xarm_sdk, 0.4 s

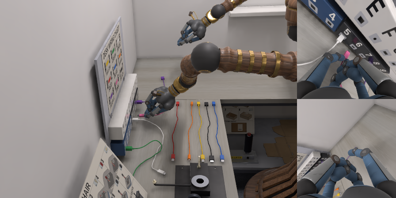R 690 -517 243, 78 6 -63, -63 -5 -78, 0, tips 0 24 139, 20 0 179, 0 -25 99, -20 0 179. L 821 1 56, 76 6 -65, 65 6 76, 0, tips 0 -24 139, 11 -10 176, 0 25 100, -11 -10 176. Base. Camera 508 1443 962, 17 -85 -49, -98 -17 -6
right.set_servo_cartesian([689.9, -517.1, 243.4, -128.9, 0.1, -85.5])
right.set_gripper_position(0)
right.move_thumb(0.0, 24.4, 138.6)
right.move_index(20.2, 0.1, 179.0)
right.move_middle(0.0, -25.0, 98.9)
right.move_ring(-19.7, -0.1, 179.0)
left.set_servo_cartesian([821.3, 0.6, 56.4, 130.7, 0.2, 94.8])
left.set_gripper_position(0)
left.move_thumb(0.0, -24.3, 139.4)
left.move_index(11.1, -9.9, 175.9)
left.move_middle(0.0, 24.7, 100.0)
left.move_ring(-10.9, -10.0, 175.6)
base.move(0.0, 0.0, 0.0)

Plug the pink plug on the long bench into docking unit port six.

right.move_thumb(0.0, 34.6, 120.7)
right.move_index(20.0, 0.6, 179.1)
right.move_middle(0.0, -25.2, 111.3)
right.move_ring(-19.9, 0.4, 178.2)
left.set_servo_cartesian([827.3, -1.2, 65.3, 128.8, -1.2, 94.8])
left.move_thumb(0.0, -33.9, 121.7)
left.move_index(-8.4, -8.1, 162.7)
left.move_middle(0.0, 25.1, 111.1)
left.move_ring(8.6, -8.3, 162.4)
